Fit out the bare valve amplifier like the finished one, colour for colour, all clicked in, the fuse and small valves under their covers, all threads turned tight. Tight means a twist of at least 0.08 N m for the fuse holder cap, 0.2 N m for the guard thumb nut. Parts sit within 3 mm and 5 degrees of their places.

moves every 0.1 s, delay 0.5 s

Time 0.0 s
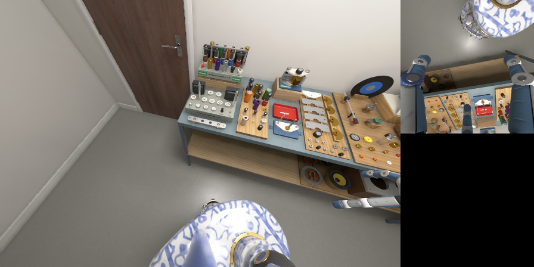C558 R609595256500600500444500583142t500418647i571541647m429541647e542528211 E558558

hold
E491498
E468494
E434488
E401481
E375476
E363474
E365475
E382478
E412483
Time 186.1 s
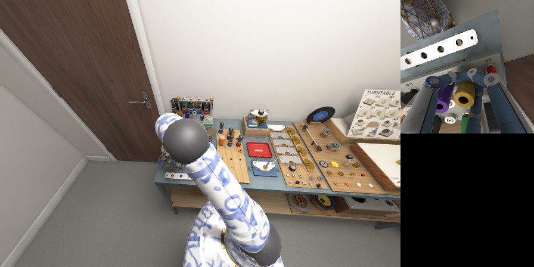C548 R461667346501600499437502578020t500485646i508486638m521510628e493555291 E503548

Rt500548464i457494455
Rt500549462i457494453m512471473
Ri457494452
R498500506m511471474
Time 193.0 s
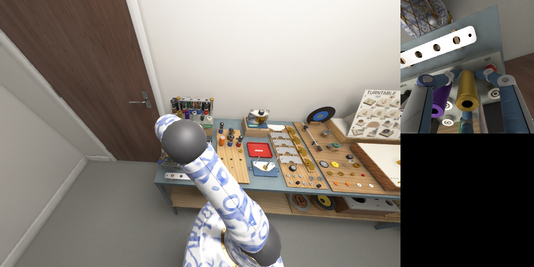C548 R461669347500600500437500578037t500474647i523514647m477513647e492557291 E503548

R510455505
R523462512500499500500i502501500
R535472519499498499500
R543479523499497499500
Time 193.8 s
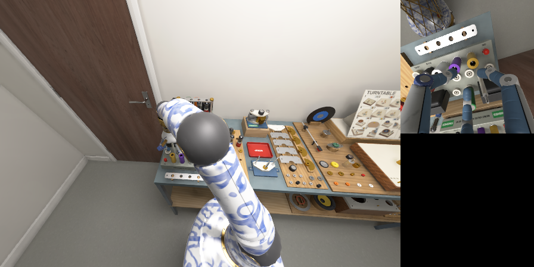C548 R467643351500600500436499577044t500470647i526515647m474515647e502547286 E503548

R547499524500497500500
R547504524500497500500
R546509524500497499500
R545514523500497499500
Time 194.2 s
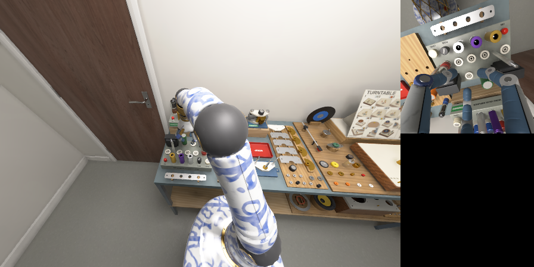C548 R486636361499600500433500574044t500470647i526515647m474515647e510545289 E503548

R544517523501497500500
R543519522501497500500
R542521521500497499500
R537526519500498499500e509518524
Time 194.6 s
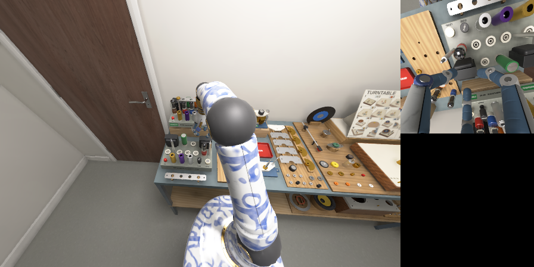C548 R508638373500600499429500571044t500470647i526515647m474515647e517547298 E503548

R529531515501498500500e506518522
R517529508
R507523503
R502514500
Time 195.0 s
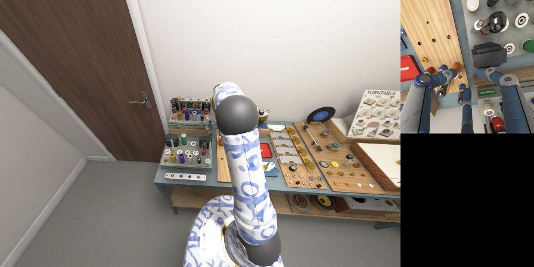C548 R524644381500600499426500568044t500470647i526515647m474515647e521550305 E503548

R500506500
R500501500
hold
hold
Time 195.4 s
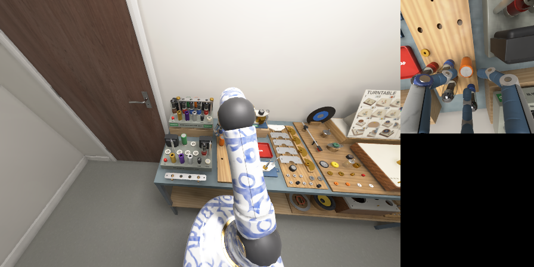C548 R534656387500600500425500566044t500470647i526515647m474515647e524558314 E503548

R500508500
R500516499
R500519499
R499516499
R500510499
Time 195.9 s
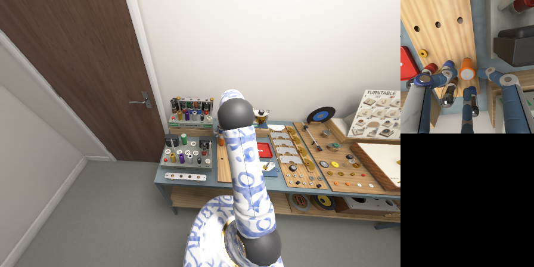C548 R534659387500600500425500566044t500470647i526515647m474515647e524559316 E503548

hold
hold
hold
hold
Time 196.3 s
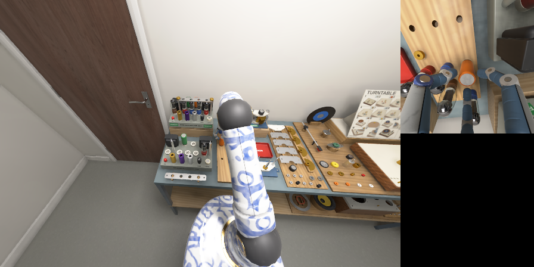C548 R534664387500600500425500566044t500470647i526515647m474515647e524561317 E503548

Rt500503500i498499500m502499500
Rt500505500i496498500m504497500
Rt500505500
Rt500505500i496498500m504497500
Rt500505500i496498500m504498500
Rt500505500i496498500m504498500
Rt500501500i499499500m501500500
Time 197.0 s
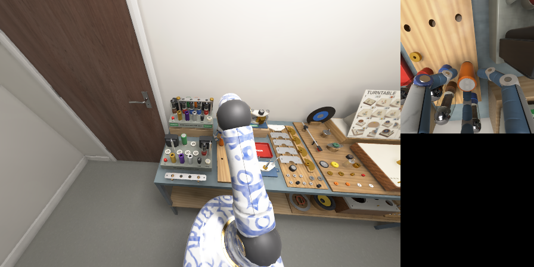C548 R534667387500600500425500566043t500470647i526515647m474515647e524562318 E503548

Rt500511495i486491493m514492493
Rt500522488i473484483m527484483
Rt500529482i465480473m535480473
Ri466480475m534481475
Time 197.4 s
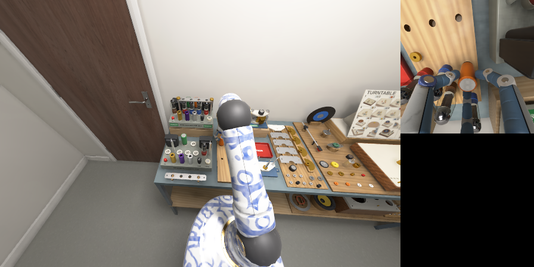C548 R534667387500600500425500566032t500477647i521513647m479512647e524562318 E503548

Rt500527484
Rt500526485
Rm533480475
hold
R500498500
R500489500
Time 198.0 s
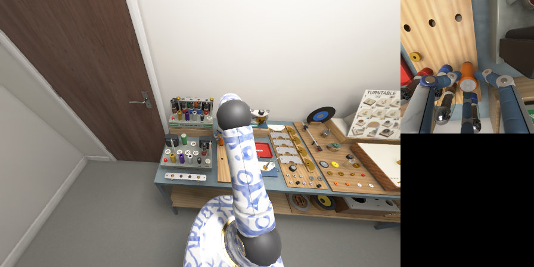C548 R534667387500600500425500566028t500480645i520512646m481511646e524562318 E503548

R500478500
R500468499
R498461499
R493456499
R485454498499499500500
R475457495499497500500
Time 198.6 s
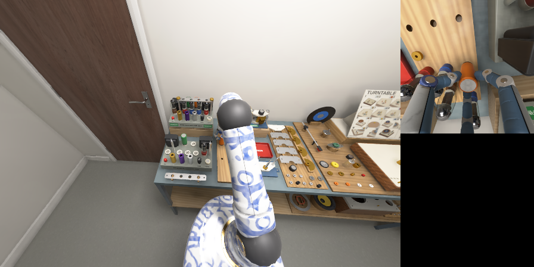C548 R534662387500600500425500566028t500480645i520512646m481511646e524560317 E503548

R467463494500496500500
R461468493500496500500e486492485
R458473493500496500500
R454482493500495500500
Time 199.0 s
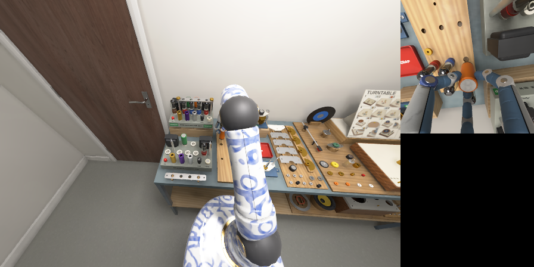C548 R532647387500600500425500566028t500480645i520512646m481511646e524555312 E503548

R452494492500494500500
R452506492499495500500
R455516492499495500500
R462526493500496501500
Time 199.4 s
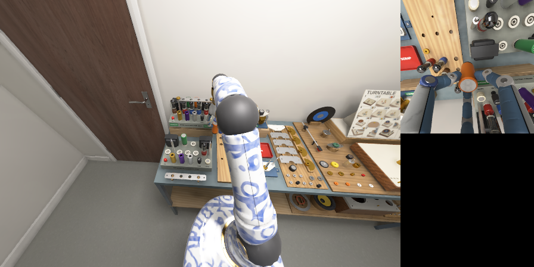C548 R516631383500600500421500561028t500480645i520512646m481511646e519550304 E503548

R471531495500497501500
R483529497500498501500
R493522499
R499513499
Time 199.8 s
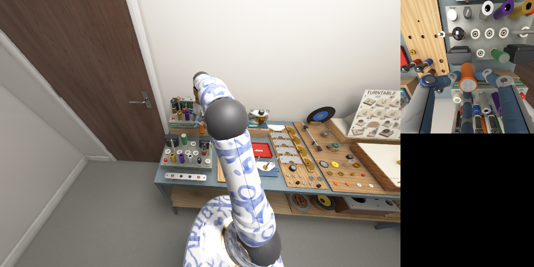C548 R496632379501600500416501555028t500480645i520512646m481511646e513551302 E503548

R500505499
hold
hold
hold
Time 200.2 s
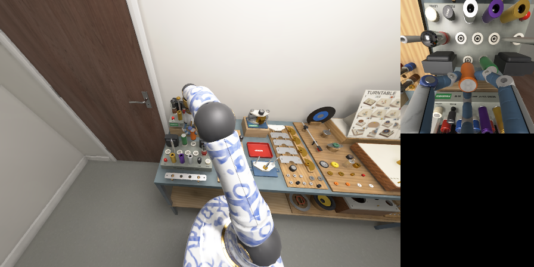C548 R488643378500600500415500552028t500480645i520512646m481511646e509554303 E503548

R500507498
R500514496
R501513498
R501507501
R501505502e495504501
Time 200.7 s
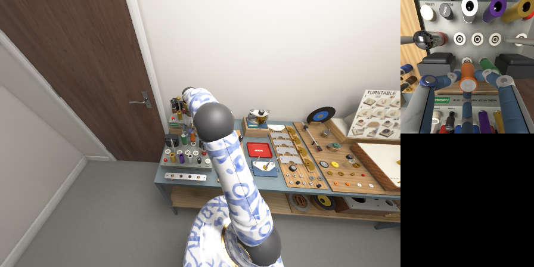C548 R487646377500600500415500552028t500480645i520512646m481511646e508555304 E503548

R500504502e495504501
R499504500
R500504500t500526486i467479475m534481475
R501503500
